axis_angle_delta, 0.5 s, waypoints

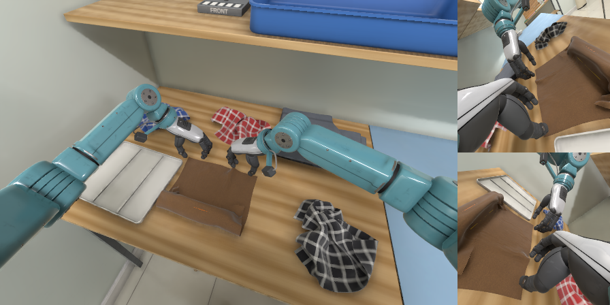R 537 28 826, 0 0 -100, 47 89 0, 43, tips 15 18 124, 21 75 125, 4 76 125. L 566 186 826, 0 0 -100, -15 99 0, 43, tips 15 -18 124, 21 -76 125, 4 -75 125. Base. Head 9 49. Camera 159 12 1324, 65 10 -75, 15 -99 0

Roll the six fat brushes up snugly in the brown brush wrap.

right position: 0.2 -0.2 -0.3; rotation: 0.00 0.01 1.00 5.4; gripper: 4.3; thumb: 0.0 0.0 0.0; index: 0.0 0.0 0.0; middle: 0.0 0.0 0.0
left position: 0.2 0.0 -0.3; rotation: -0.04 0.00 -1.00 5.6; gripper: 4.3; thumb: 0.0 0.1 0.0; index: 0.0 0.0 0.0; middle: 0.0 0.0 0.0
base: 0.0 0.0 0.0
